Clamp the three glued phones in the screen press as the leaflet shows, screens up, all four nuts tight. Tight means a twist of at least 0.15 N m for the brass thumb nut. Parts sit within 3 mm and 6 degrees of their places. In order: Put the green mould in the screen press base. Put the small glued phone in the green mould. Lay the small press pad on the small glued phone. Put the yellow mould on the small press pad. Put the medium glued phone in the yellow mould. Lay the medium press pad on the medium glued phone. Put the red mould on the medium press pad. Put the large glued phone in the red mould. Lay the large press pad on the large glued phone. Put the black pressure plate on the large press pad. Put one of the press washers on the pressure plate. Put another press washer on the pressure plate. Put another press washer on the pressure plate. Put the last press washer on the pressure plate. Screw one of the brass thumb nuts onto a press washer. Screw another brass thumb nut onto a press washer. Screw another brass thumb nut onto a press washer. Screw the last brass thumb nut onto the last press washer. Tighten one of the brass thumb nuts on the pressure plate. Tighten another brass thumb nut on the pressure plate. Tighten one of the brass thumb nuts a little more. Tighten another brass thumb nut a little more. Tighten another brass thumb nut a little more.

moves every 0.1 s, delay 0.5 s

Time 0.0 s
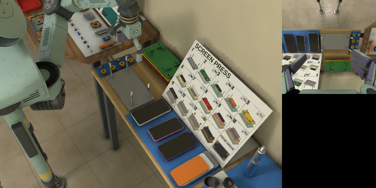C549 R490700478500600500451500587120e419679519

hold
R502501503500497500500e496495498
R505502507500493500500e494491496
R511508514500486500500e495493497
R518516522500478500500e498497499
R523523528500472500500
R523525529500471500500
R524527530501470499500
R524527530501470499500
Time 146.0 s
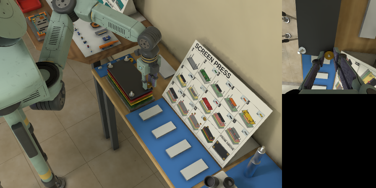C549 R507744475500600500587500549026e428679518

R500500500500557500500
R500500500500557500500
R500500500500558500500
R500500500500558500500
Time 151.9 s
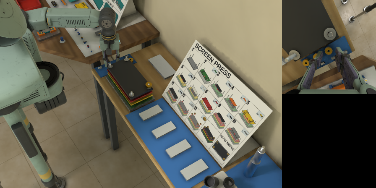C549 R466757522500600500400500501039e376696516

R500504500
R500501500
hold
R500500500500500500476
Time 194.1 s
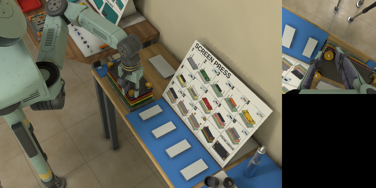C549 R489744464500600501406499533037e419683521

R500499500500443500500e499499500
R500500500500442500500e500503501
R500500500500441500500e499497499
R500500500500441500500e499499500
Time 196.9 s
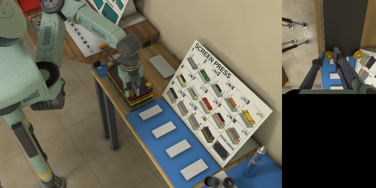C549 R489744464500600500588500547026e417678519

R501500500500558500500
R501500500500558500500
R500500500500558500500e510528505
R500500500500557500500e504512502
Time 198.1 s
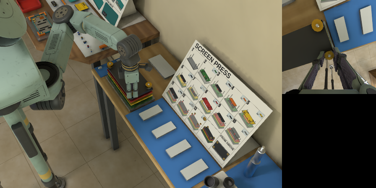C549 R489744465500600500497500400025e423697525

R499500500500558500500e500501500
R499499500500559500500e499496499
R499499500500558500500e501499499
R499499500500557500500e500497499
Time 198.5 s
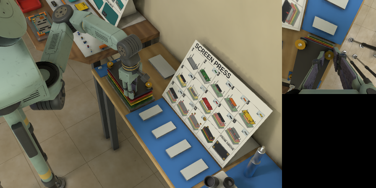C549 R489744465500600500423500436025e423698525

R499499500500558500500e500500500
R499500500500557500500e499496499
R499500500500557500500e499499500
R499500501500558500500e501506501
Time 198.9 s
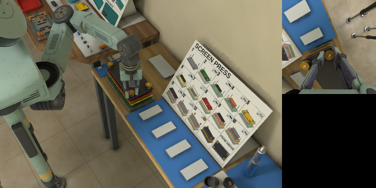C549 R490744464500600500400500504025e423698525

R499500501500557500500e500502500
R500500501500556500500
R500500501500546500500
R500500501500533499514e503511501
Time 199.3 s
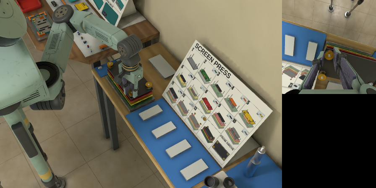C549 R489744464500600500436500577025e423697525

R500500501500518499511
hold
hold
hold
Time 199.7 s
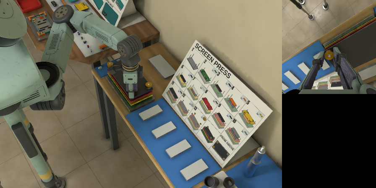C549 R489744464500600500522500598025e425701525

hold
R500491500
R500480502500498500500
R500467508500491501500
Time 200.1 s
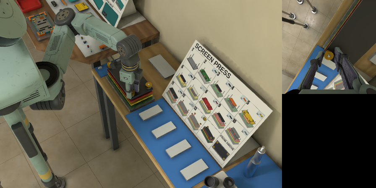C549 R489744464501600500544500590037e424702525

R499458516500482501505e486467494
R498456527500471500500e474461492
R498460536500461500500e469465491
R498471542500454500500
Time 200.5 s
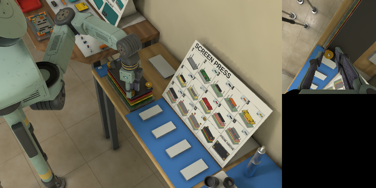C549 R489740465501600500542500591037e424700525

R499481545500450500497
R498490547500448500500
R498496548500447500500e475481489
R498503546501448500500
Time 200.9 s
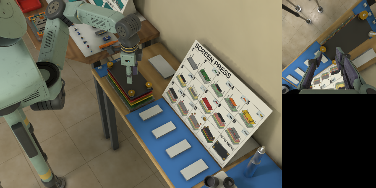C549 R489723475500600500504500600042e415686522

R498508546501448500500
R498515546501448500500e490504500
R497520546501449500500e493511504
R498527544500450500500e494508503
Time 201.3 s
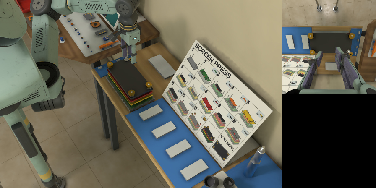C549 R489717494500600499435501576039e404678519

R498532542500452500500e495506502
R498539538501458500500e497521508
R498546533501464500500e498528510
R500550523501474500500e499527509
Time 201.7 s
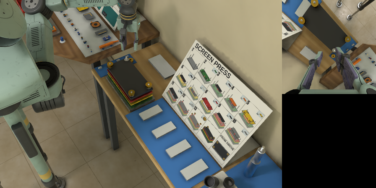C549 R488723514500600500401500510039e399678518

R500550515501482500500e499523507
R501540507501491499500e499517505
R500527503
R500512500
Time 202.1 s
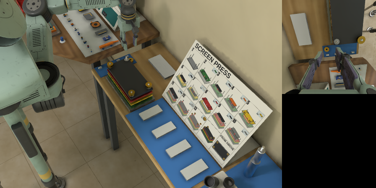C549 R488736529500600499410499456039e398682519

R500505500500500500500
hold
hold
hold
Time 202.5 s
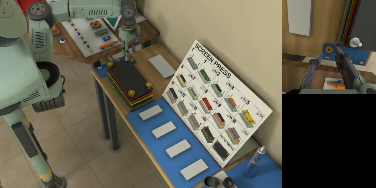C549 R488755535500600500423500436039e398692523

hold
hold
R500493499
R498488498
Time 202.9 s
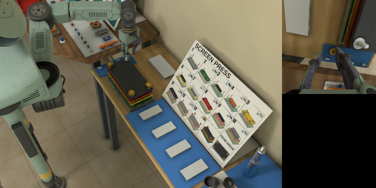C549 R488756535500600500423500436039e398693523

R496490496
R495498496
R496506497
R498512499
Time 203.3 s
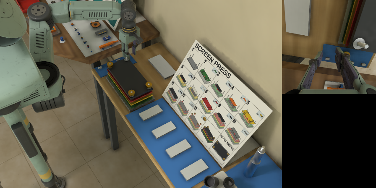C549 R488755535500600500423500436039e398692523

R500510500
R500505500
hold
hold
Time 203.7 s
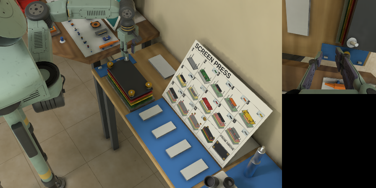C549 R486754533500600500423500436039e396691522

hold
R500491499
R498482499500499500500
R492470496500497500500
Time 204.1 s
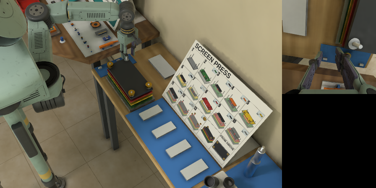C549 R486757533500600500423500436039e396693522

R485465492500493500500
R476476488500489500500
R469494486500486501500
R470518487500486501500
R478533490499489500500
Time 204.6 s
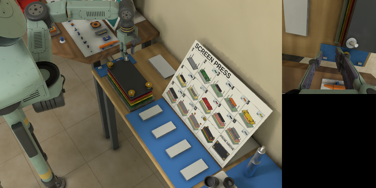C549 R485752533500600500424500435039e394689521

R488533495499494500500
R495523499
R499511500
R500504500
